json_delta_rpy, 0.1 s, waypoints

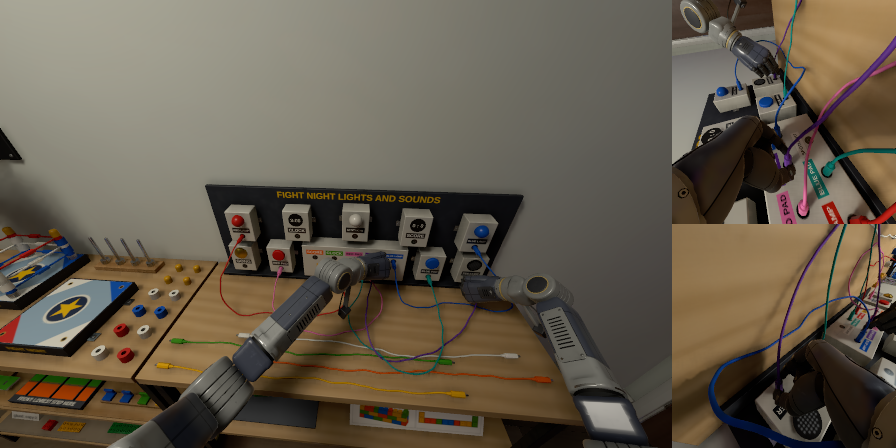R 691 -382 52, 85 -22 -47, -1 90 -45, 8, tips 14 31 124, 16 63 126, 6 44 70, -10 40 61, -22 40 54. L 695 -67 110, 86 1 -52, -1 100 0, 7, tips 15 -31 124, 16 -63 126, 7 -43 70, -10 -42 61, -22 -40 55. Base. Camera 125 6 626, 84 7 -54, 8 -100 0

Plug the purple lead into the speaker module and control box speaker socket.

{"right": {"position": {"x": -11.8, "y": -1.2, "z": -1.4}, "rotation": {"roll": -2.9, "pitch": -6.7, "yaw": 3.2}, "thumb": {"thumb_x": -0.2, "thumb_y": 0.0, "thumb_z": 0.0}, "index": {"index_x": -0.5, "index_y": 0.0, "index_z": 0.1}, "middle": {"middle_x": -0.5, "middle_y": -0.1, "middle_z": 2.0}, "ring": {"ring_x": 0.0, "ring_y": 0.5, "ring_z": 3.4}, "little": {"little_x": 1.2, "little_y": -1.8, "little_z": 2.6}}, "left": {"position": {"x": -12.9, "y": -0.5, "z": -2.3}, "rotation": {"roll": 0.4, "pitch": -9.1, "yaw": -1.1}, "grip": 0.08, "thumb": {"thumb_x": -0.7, "thumb_y": 0.0, "thumb_z": 0.0}, "index": {"index_x": 0.0, "index_y": 0.2, "index_z": -0.2}, "middle": {"middle_x": 0.0, "middle_y": -0.4, "middle_z": 1.7}, "ring": {"ring_x": 0.0, "ring_y": 2.3, "ring_z": 3.1}, "little": {"little_x": 1.1, "little_y": 1.8, "little_z": 2.2}}, "base": {"forward": -0.1, "left": 0.0, "turn_left": 0.0}}
